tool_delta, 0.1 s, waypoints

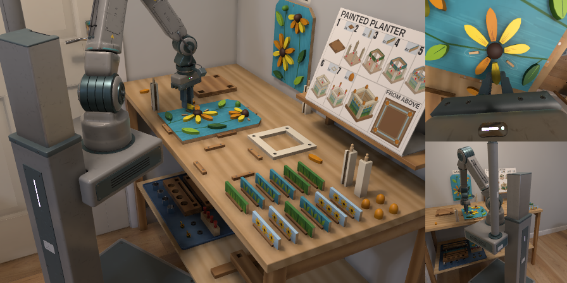R -97 692 1568, 1 100 1, -67 1 -75, 19. Base. Camera 739, 0 48 88, 100 1 0

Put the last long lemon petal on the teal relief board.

R501502509499500498481 B500500500
